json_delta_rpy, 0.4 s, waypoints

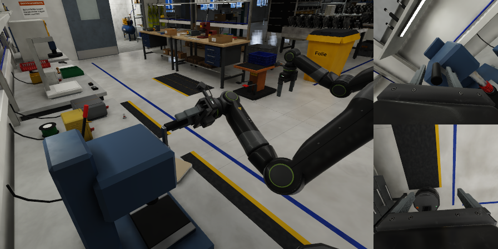R 642 -232 1098, 0 0 -100, 0 -100 0, 110. L 472 627 1274, 0 100 0, 59 0 -80, 51. Camera 3 912 1578, 72 -49 -50, -58 -81 -4

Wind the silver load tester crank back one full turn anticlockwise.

{"right": {"position": {"x": 0.4, "y": -1.6, "z": -0.5}, "rotation": {"roll": 0.1, "pitch": 0.0, "yaw": 0.0}}, "left": {"position": {"x": 1.2, "y": 13.3, "z": -0.2}, "rotation": {"roll": -0.1, "pitch": 2.2, "yaw": 0.1}, "grip": 0.00}}
